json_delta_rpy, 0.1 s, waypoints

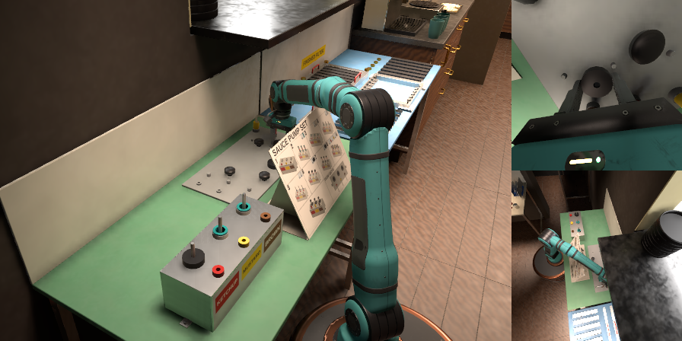R 632 -473 823, 0 0 -100, 100 2 0, 52. Base. Camera -27 892 1666, 41 -73 -54, -86 -51 3

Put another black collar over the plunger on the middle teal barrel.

{"arm": {"position": {"x": -3.5, "y": 16.0, "z": 35.7}, "rotation": {"roll": 0.3, "pitch": 0.0, "yaw": -0.8}, "grip": 0.39}, "base": {"forward": 0.0, "left": 0.2, "turn_left": 0.0}}
